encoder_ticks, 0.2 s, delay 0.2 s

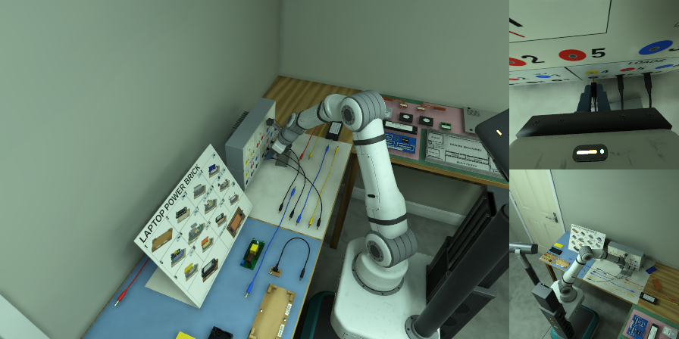R joints 42 29 104 42 29 -75, 559 -357 38, 50 -1 -87, -3 -100 0, 10. Torso joints 411. Base. Camera 225 673 965, 27 -68 -68, -94 -35 -1
2531,2383,3231,2523,2383,1198,10,411,0,0,2048

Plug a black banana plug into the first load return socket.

2516,2403,3199,2504,2384,1234,0,411,0,0,2048
